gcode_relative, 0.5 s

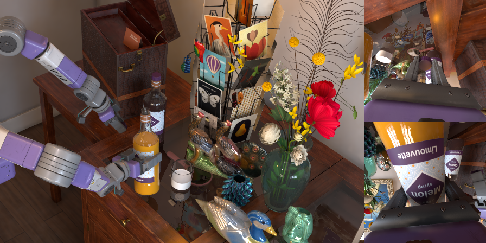R 533 -363 167, 96 20 -18, -24 94 -24, 86. L 564 -171 147, 49 -16 -86, 43 90 8, 32. Camera -351 -1406 1450, 54 55 -64, 75 -66 7

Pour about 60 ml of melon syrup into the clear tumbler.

T1 G91 G1 X-12.0 Y-54.0 Z-10.2 A-13.8 B-0.1 C-18.4 S78.9
T2 G91 G1 X0.9 Y-1.1 Z-0.2 A-0.5 B-0.3 C0.0 S24.4
